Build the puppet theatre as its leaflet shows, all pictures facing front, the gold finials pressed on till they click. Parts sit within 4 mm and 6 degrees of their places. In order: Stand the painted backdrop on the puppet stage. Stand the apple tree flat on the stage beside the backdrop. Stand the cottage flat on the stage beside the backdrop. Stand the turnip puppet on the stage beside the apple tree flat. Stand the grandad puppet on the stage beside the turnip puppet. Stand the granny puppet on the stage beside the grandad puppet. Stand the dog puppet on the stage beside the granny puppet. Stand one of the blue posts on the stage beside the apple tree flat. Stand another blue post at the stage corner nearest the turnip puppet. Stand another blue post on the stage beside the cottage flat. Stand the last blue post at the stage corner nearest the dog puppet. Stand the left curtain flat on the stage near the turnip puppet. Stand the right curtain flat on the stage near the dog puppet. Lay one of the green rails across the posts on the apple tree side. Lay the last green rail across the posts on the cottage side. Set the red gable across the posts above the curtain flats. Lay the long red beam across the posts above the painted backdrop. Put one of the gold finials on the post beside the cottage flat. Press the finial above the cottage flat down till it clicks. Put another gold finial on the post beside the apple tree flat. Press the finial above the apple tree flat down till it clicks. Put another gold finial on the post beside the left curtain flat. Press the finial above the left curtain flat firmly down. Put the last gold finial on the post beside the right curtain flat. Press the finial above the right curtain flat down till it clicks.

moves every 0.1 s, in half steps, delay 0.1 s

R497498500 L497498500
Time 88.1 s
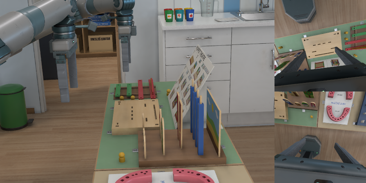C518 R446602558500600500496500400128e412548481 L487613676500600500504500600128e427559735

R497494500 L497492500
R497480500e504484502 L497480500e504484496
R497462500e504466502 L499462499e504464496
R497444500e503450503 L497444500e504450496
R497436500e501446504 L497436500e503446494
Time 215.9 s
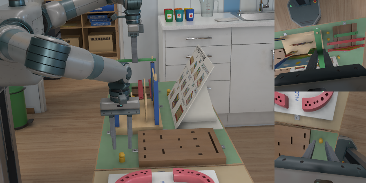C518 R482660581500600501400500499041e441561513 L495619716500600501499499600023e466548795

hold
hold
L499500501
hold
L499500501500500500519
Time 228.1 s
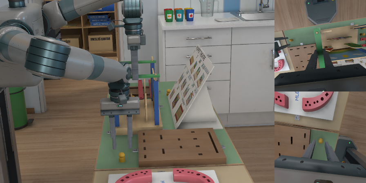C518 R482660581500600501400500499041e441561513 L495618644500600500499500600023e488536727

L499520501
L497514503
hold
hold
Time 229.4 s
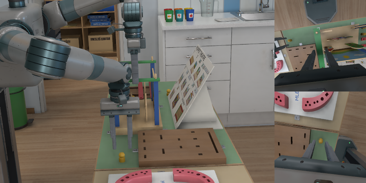C518 R482660581500600501400500499041e441561513 L496617645500600501501499600042e488535728

L511440591500530500500e487478589
L517456618499540501500e485492613
R498498504499500499500 L517470629499544501500
R499498501 L518482631500546500500
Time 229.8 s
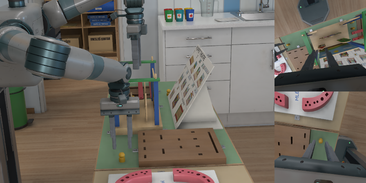C518 R482660581500600501400500499041e441561513 L498608660501600500519500598042e486532741

L517490629503546500500
L517494629503546500500
L517496629501546501500e465524609
L518498631501546501500e458524607
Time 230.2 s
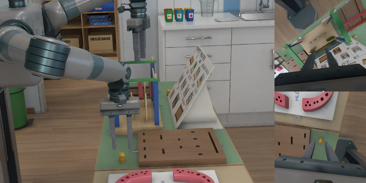C518 R482660581500600500400500499041e440561513 L502607686500600500549500587042e480537768

L518500631500546500500e452524604
L518502631501546499500
L518504631501546499503
L518506631503546500500
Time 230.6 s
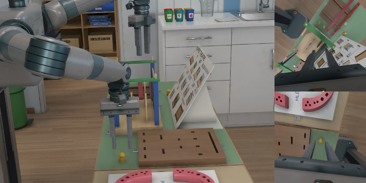C518 R482660581500600500400500499041e440561513 L505607709501600500572500569044e470542787

L518508631503544500500
L517512629501544501500e444530574
L517516629500546500500e439532573
L517524629501546499500e441534566
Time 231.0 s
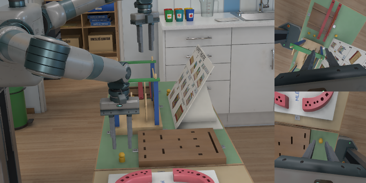C518 R482660581500600500400500499041e441561513 L509609732500600500588500547045e459548802

L518530628501546499500e444534557
L517540624501544499500
L517550618501542499500
L515566609503538500500
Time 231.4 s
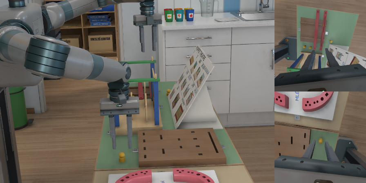C518 R482660581500600500400500499041e441561513 L512616755500600500598500521045e449555812

L514580597503534500500
L510598575501528499500
L508604553501520499500e487540512
L502592528
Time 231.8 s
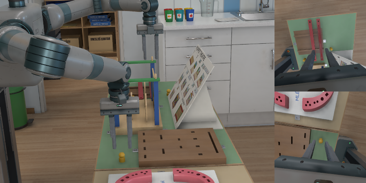C518 R482660581500600500400500499041e441561513 L515633769500600500600500503045e444563817

L500568511
L499538501
hold
hold
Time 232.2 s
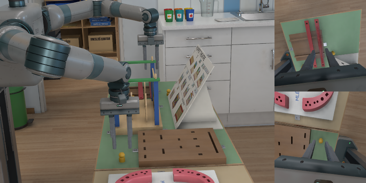C518 R482660581500600500400500499041e441561513 L515642771500600501600500501045e444566817

hold
L497498500
hold
L499498499
hold
L497498497
hold
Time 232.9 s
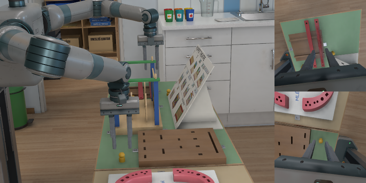C518 R482660581500600500400500499041e441561513 L515642771500600501600500501045e444566817

hold
hold
L499526501
L499554501
L497582500
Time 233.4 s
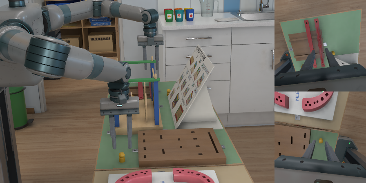C518 R482660581500600500400500499041e441561513 L515643771500600501600500501045e444566817

L499590501
L497594500e513536491
L499588501499500499500e513530491
Re503496500 L497572500
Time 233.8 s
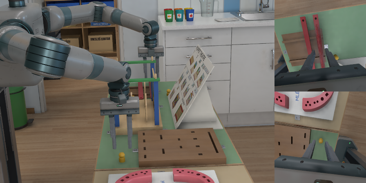C518 R482660581500600500400500499041e441561513 L515659771500600501600500501045e445573816

L499552501e507522493
L499528501
L497514500
hold
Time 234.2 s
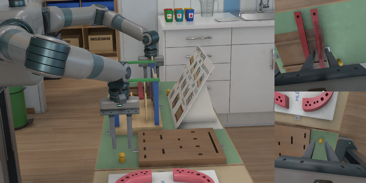C518 R482660581500600500400500499041e441561513 L515670771500600500600500501045e446577815

hold
hold
L497498500500500500460
L499498501500500500460
L499498501500500500467
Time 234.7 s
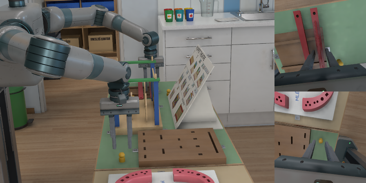C518 R482660581500600500400500499041e441561513 L514671771500600500600500501023e446577815

hold
L499498499
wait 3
L497468500
L497436500
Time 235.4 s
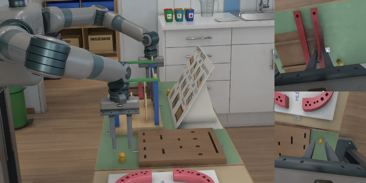C518 R482660581500600500400500499041e441561513 L515670771500600500600500501023e446576815

L497402500
L497386500
L499374499
L499372499e496448501
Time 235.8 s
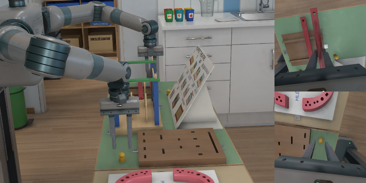C518 R482660581500600500400500499041e441561513 L514651771501600500600499501023e443570817

Re504498502 L497372494e500446497
L493374490
L489374480
L484380471
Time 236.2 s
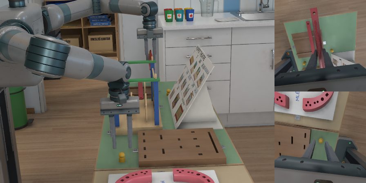C518 R482660581500600500400500499041e441561513 L514628769501600500600499501023e443561817

L478384455
L472392441e519450479
L466406425
L459420412
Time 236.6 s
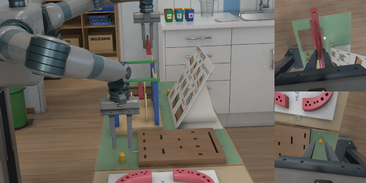C518 R482660581500600500400500499041e441561513 L510609760501600500600499501023e445552814

L454438401
L450456394
L449474389e544466456
L447486388
